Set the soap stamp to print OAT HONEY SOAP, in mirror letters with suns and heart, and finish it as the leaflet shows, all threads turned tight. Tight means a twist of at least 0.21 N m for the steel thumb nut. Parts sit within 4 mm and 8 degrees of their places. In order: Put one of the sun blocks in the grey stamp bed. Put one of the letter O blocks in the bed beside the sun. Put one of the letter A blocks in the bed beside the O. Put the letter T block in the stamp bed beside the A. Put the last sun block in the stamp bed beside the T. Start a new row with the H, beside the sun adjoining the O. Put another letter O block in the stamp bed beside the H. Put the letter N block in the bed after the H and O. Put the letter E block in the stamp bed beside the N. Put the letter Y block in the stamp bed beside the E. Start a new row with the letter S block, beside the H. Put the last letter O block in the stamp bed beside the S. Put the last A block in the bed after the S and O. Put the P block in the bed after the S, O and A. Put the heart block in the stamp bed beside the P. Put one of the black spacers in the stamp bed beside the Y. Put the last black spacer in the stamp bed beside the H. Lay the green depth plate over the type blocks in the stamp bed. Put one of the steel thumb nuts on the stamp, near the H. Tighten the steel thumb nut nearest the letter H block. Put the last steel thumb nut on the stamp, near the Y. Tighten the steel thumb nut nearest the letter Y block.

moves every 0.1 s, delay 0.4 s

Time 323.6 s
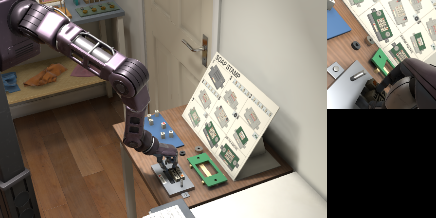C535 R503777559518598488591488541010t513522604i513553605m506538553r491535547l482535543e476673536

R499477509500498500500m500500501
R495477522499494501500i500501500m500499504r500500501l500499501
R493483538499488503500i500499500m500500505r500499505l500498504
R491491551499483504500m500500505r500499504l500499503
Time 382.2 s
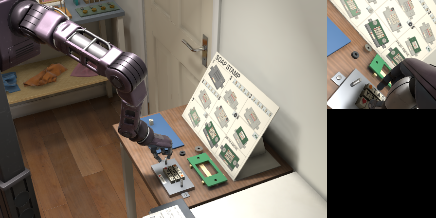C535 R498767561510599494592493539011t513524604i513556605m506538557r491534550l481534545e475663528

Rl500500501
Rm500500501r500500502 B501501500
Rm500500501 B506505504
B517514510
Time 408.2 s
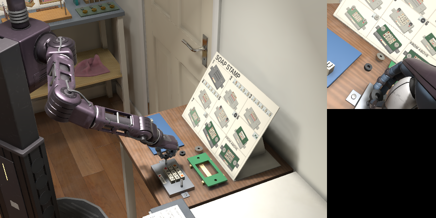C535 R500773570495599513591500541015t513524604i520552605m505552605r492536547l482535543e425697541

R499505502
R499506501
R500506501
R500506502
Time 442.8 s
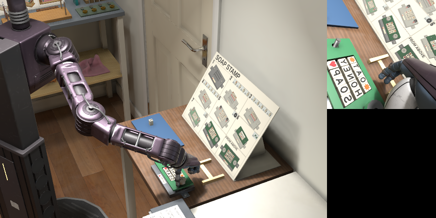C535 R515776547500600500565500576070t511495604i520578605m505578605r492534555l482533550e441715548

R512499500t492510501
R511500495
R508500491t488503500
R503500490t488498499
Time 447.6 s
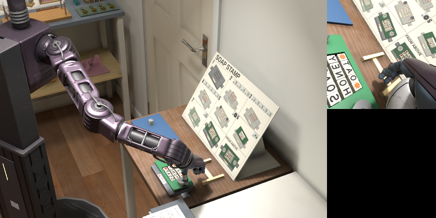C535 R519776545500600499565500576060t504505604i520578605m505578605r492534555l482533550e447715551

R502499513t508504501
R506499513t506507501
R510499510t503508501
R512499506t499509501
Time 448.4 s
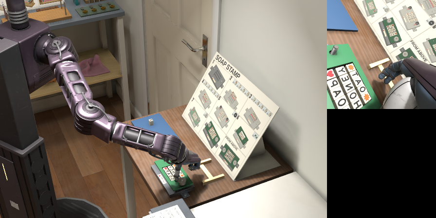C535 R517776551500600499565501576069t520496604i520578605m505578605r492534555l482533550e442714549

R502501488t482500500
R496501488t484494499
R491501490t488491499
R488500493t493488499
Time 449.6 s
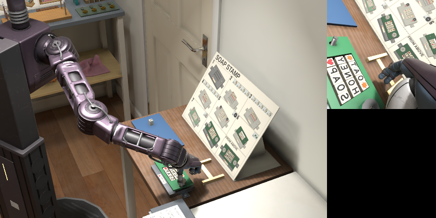C535 R516776546500600499565500576068t504497603i520578605m505578605r492534555l482533550e443715549

Rt505507501
Rt502507501
R501499504t500507501
R502499506t499508501
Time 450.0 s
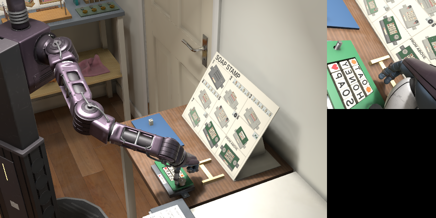C535 R515776548500600499565501576069t512496604i520578605m505578605r492534555l482533550e441714548

R503499507t498508501
R504499508t497509501
R505499508t496509500
R507500507t494509500
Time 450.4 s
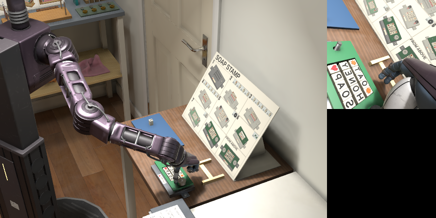C535 R515776548500600499565501576067t517498604i520578605m505578605r492534555l482533550e441714548

R508500505t493508500
R508499503t491506500
R507499501t489504500
R507500499t488502500
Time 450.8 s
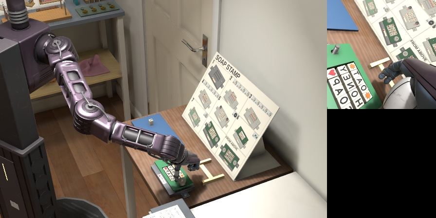C535 R516776550500600499566501575065t518500604i520578605m505578605r492534555l482533550e441714548

R507500498t488498499
R506500497t489495499
R504500496t493493499
R502499495t497493499
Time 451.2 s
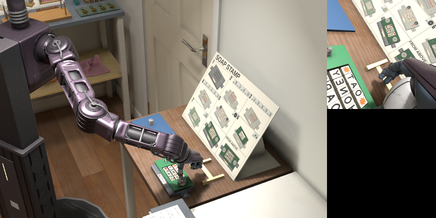C535 R519776552500600500566500575057t518508605i520578605m505578605r492534555l482533550e444714549

R501499495t499491499
R501499495t501490500
R499499495t504492500
R497500495t505493500
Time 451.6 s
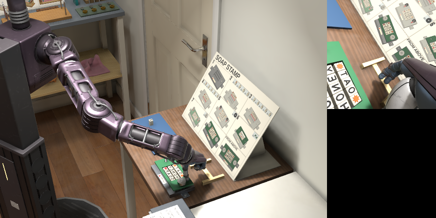C535 R521776550500600500566500576056t508509604i520578605m505578605r492534555l482533550e447715551

R496500495t506494500
R494500495t507492500
R492500496t508491500
R491500497t509490499
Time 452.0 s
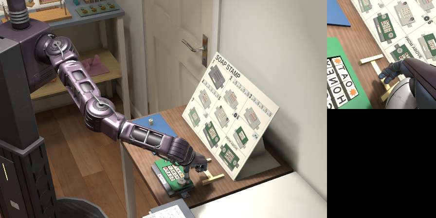C535 R522776548500600500565500576062t506503604i520578605m505578605r492534555l482533550e449715552

R490500497t510489499
R489500498t512488499
R498498502500500500500t514486499
Rt516485499
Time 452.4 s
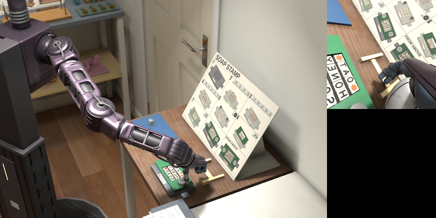C535 R521776546500600499565500576059t507506605i520578605m505578605r492534555l482533550e448715552

Rt517486498
Rt516488498
Rt517488498
Rt516490498
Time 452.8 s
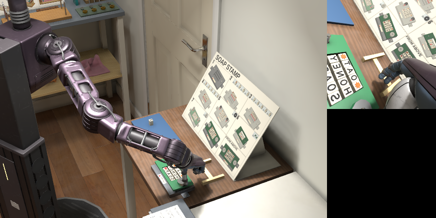C535 R520776546501600499564500577059t506506604i520578605m505578605r492534555l482533550e447715551

R496499501t511498499i500494500m500495500
R501499498t505509500m500489500
R507498495t504510500i500494500
R506491496t502504500i500494500m500495500
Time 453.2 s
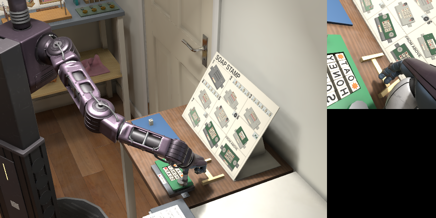C535 R521776546501600500564500577064t509501604i520578605m505578605r492534555l482533550e448715551

R502484499t500504500i500495500m500498500
R489486498i500498500m500498499
R477492496t500509500i499497500m500495499r500500499l500500499
R473498495t500502500i500498500m500499500r500500501l500500501
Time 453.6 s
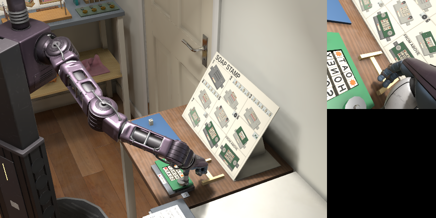C535 R522775544501600500564500576048t513509604i520571605m505568605r492534555l482533550e451715553

R476500496i500499500
R485501498l500500501
hold
hold
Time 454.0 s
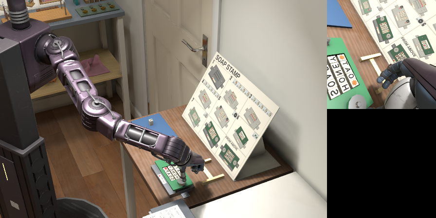C535 R517771543500600499565500576039t513514604i520567605m505565605r492534555l482533549e446713550

hold
hold
R499507501
R499513501
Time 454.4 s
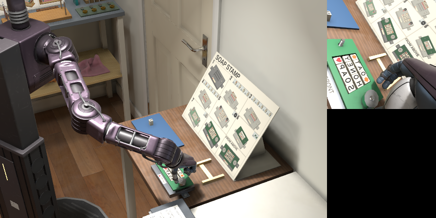C535 R512771541501600499565500576041t513512604i520566605m505566605r492534556l482533551e439713547

R499514501
R499508502
R499503501
hold
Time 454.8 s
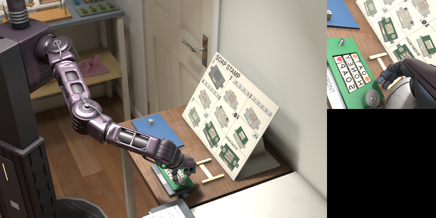C535 R512773541500600500565500576041t513512604i520566605m505566605r492534556l482533551e440713547

hold
hold
hold
R500499502
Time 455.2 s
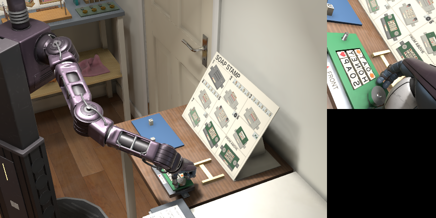C535 R512776541500600500565500576041t513512604i520566605m505566605r492534556l482533551e440716548

R500499503
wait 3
Rt500505500i500495500m500495500
hold
Rt500505500i500495500m500495500
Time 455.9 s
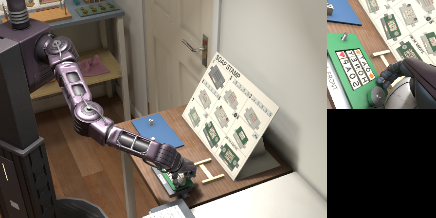C535 R512776541500600499565500576041t513512604i520566605m505566605r492534556l482533551e441716548

Rt500504500i500495500m500495500
Rt500504500i500496500m500495500
Ri500496500m500495500
Rt500499500i500496500m500495500
Ri500496500m500495500
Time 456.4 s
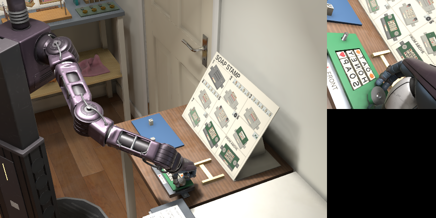C535 R512776541500600499565500576031t513517604i520561605m505561605r492534556l482533551e441716548

Ri500495500m501500500
Rt500502500i500499500m500499499
Rt501519495i499493497m500491496r500500498l500500498
Rt503532489i498486495m499485493
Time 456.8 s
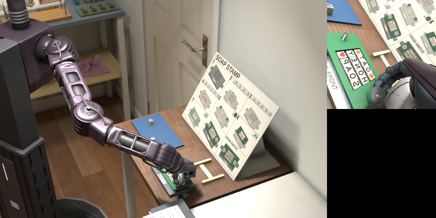C535 R512776541500600500565500576025t513518605i520556605m505556606r492534556l482533551e441716548

R499499501500504500500t503531488i498485494m499485493r500500497l501500498
R499499502500510500500t503530488i497484494m499484493l501501498
R499499502500516500500r500500498e487494493
R500499502500518500500t505530488r500500498l500500498
R500499501500518500500t507534485i498482493m501483491r500500498l500500498
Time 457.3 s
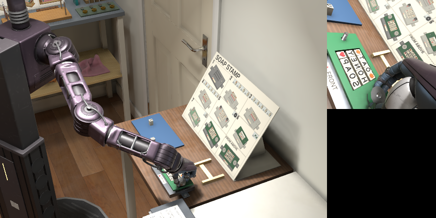C535 R512777541500600499565500576021t513520604i520555605m505554605r492534554l482533549e441716548

R500499501500518499500t509537482i498481492m501481490r500500498
R500499501500517499500t511541479i497479491m500479489r500500498l500500498
R499499501500517500500t512541478r500500498
R500499502500518500500m501479489r499500498l500500498
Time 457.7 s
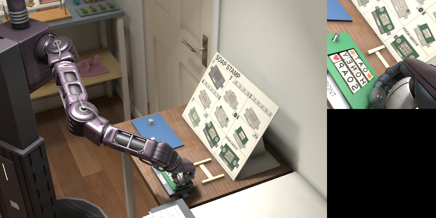C535 R512777542500600500577500563020t509521604i519554605m503554605r492534552l483533547e436714546

R499499502500518500500t514540478r499501498l500501499
R499498502500518500500
R499498502500518500500t518540478i490483492m498477488l500501499
R499498502500518500500
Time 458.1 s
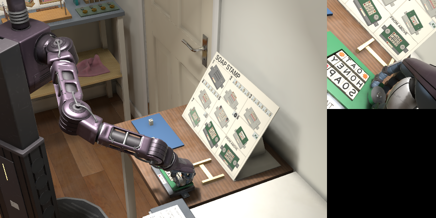C535 R513777541500600500590500543017t507522603i526550604m504553605r492534550l482533545e431710544

R499498502499518500500t520540477i490482490m498477487r500501499l500501499
R499498502500515500500e527462510
R500498503500511500500t520539477i491479489
R500498504500507500500t520539477i492476488m501480489r500501500
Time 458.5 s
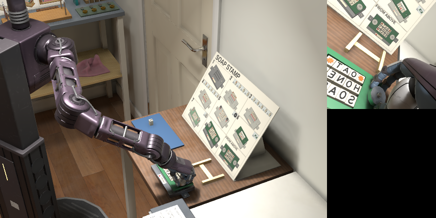C535 R513777541500600500598500520016t504523603i526549604m506554605r491534548l482534543e431702543

R500499504500505501500
R500498504500505500500
R500497504500505500500
R500498504500506500500
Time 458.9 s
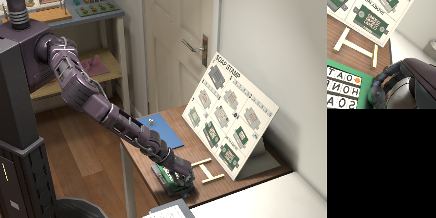C535 R512777541501600499600499501016t506524603i523552605m503552604r491535547l482535543e439688545

R500499504500506501500
R500498504500506501500
R500498504500506500500
R500499504500507500500
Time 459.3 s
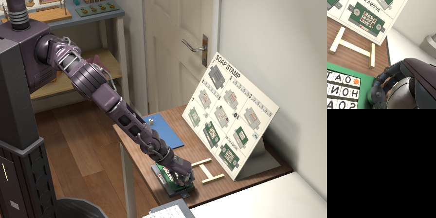C535 R512777541501600499600499495016t506523603i522553605m504552605r492536547l482535543e446682549

R500498504499507500500
R500499504499507500500
R500499504500507500500
R499499503500499500500
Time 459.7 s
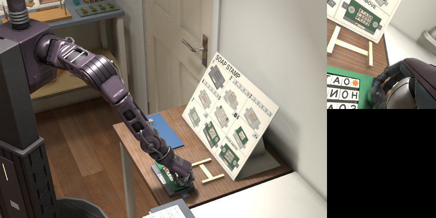C535 R512777541500600500599500488016t506523603i522553605m504552605r492536547l482535543e453678554

hold
hold
hold
hold
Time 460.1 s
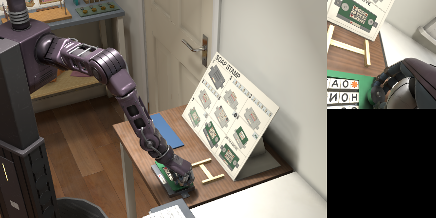C535 R512777541501600499598499480016t505523603i522553605m504552605r492536547l482535543e458675559

R499499503500500500500
hold
hold
hold
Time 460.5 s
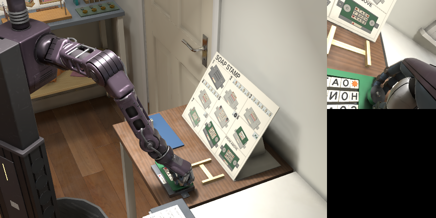C535 R512777541501600500599499483016t506523603i522553605m504552605r492536547l482535543e456676557

Rt518538480i494475488m500482490
Rt510518495i496489496m501491496
Rt500499500i500501500m499500500
Rt499498500i500502500m497502500
Rt499496500i501503500m498504500
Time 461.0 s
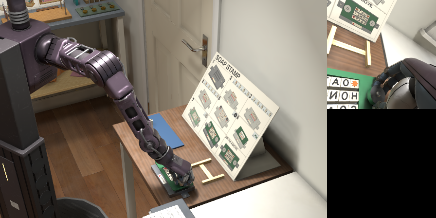C535 R512777541502600500599498484016t506523603i522554605m504552605r492536547l482535543e456676557

Rt503489500i500510499m499512500r500499502l500499501
Rt506489500i499510499m501513499r500498505l500498504
Rt505494501i498506500m502511500r500500504l500499503
R500499501t503500501i498501500m502502500r500500503l501498503
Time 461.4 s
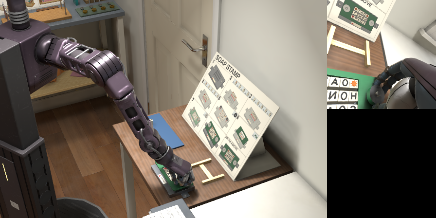C535 R512776541502600500599498483021t506521603i522557606m504554605r492536547l482535543e456676557

R500496501t502502501r500500502l501499504
R500491502499501500500i499499500m500497500
R499486502499501501500t501501500r500500502
R500483503500499502500
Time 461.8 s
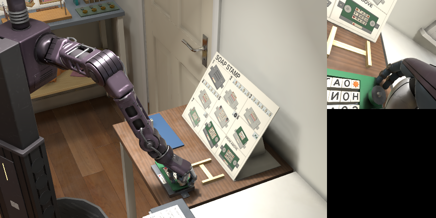C535 R512777541501600500599499483043t511511604i522566605m504567605r492534551l482534546e456676557

R498482513501491501500r500500502l500500501
R496482526501480501500
R493485538500472500500
R491490546500469500500r500499501
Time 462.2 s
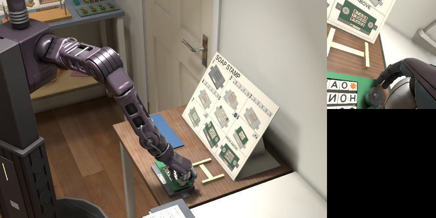C535 R512774541501600499598499483040t512513605i520565605m505565605r492534553l482532549e456674558

R490495553500470500500
R491498558500472500500
R491499560500476500500
R490499560501479500500
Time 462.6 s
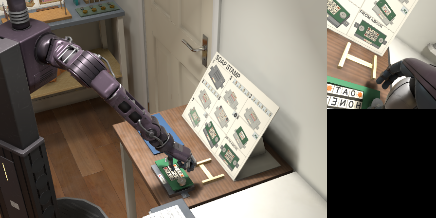C535 R512768547499600500600501500039t512513604i520565605m505565605r492534555l482532550e442675549

R490500557500485501500e524489513
R490500553501491501500e521494511
R490501553501496501500
R490502555
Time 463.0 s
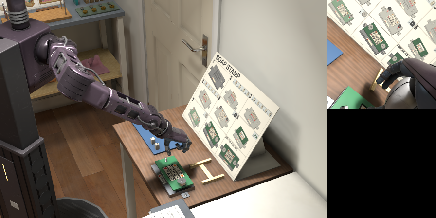C535 R508766570500600499591501542039t512513604i520565605m505565605r492533556l482532550e437681546

R489502558
R489503560
R490504562
R493504561
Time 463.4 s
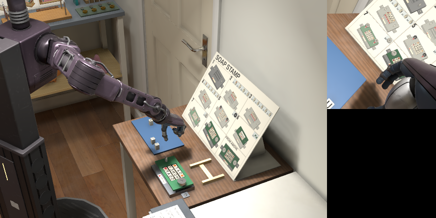C535 R505766591499600499584501555039t512513604i520565605m505565605r492533556l482532550e443681548

R495504562500500499500
R498504561500502499500
R501504562500504500500
R505504562500508500500
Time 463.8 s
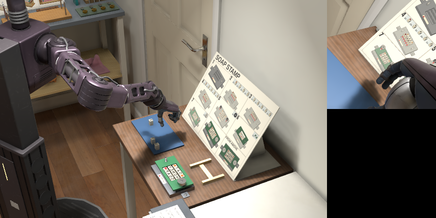C535 R502767614499600500584501555039t512514604i520565605m505565605r492533556l482532550e450695550

R509505560500512500500
R515505557500517500500
R522506551500520500500e530496569
R532507543501523500500e521497564
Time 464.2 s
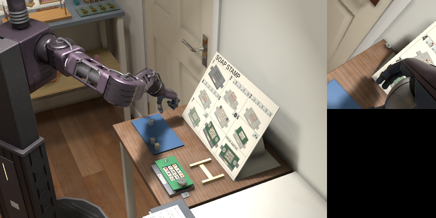C535 R502769638500600500585501553039t512513604i520565605m505565605r492533556l482532550e468700564

R541508534502525499500e514498558
R544510527504527500500
R545510523506528499500
R543510519507528499500
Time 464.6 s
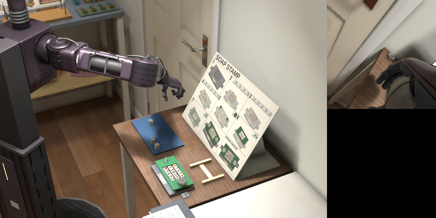C535 R508771660499600499594501534039t512513604i520565605m505565605r492533556l482532550e484699591

R542508514507527498500
R539507506507525498500
R536505499506523497500
R531504493505520497500
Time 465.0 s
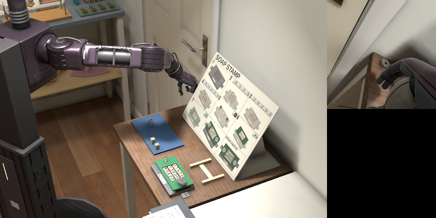C535 R525775672499600504600501498039t512513604i520565605m505565605r492533556l482532550e489699612

R526502491505517497500
R521502491504514497500
R515501493503510498500
R507500496
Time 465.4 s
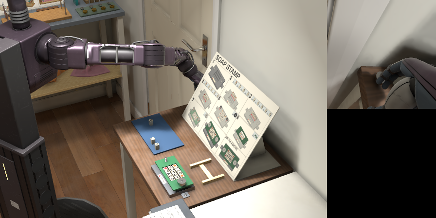C535 R542779676504599513593501464039t512513604i520565605m505565605r492533556l482532550e488704625

hold
hold
R499499499
hold
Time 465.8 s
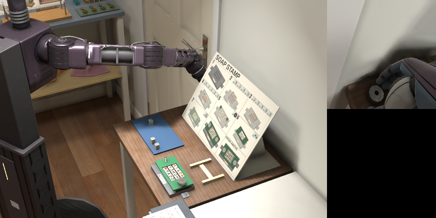C535 R551780673510598517584501446039t512513604i520565605m505565605r492533556l482532550e487708630

R500500498500500499500
R502501497
R502504496
R501508498e498503505
R499509499
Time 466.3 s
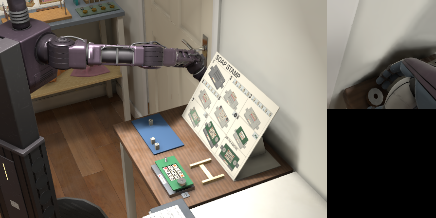C535 R552780673511598517583500445039t512513604i520565605m505565605r492533556l482532550e487708631

R499507500
R498504500
hold
hold
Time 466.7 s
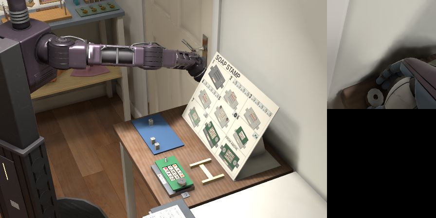C535 R553782672511598517583500445039t512513604i520565605m505565605r492533556l482532550e487709631

hold
hold
R498499498
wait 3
Rt500505500i500495500m500496500
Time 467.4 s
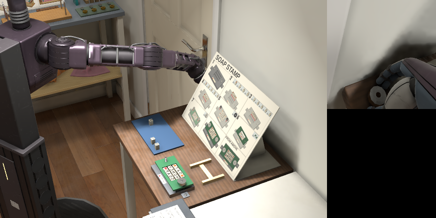C535 R553784672511598517583500445039t512513604i520565605m505565605r492533556l482532550e486710633

hold
Ri500495500m500496500
Rt500504500i500495500m500496500
Rt500504500i500495500m500496500
Rt500504500i500495500m500496500
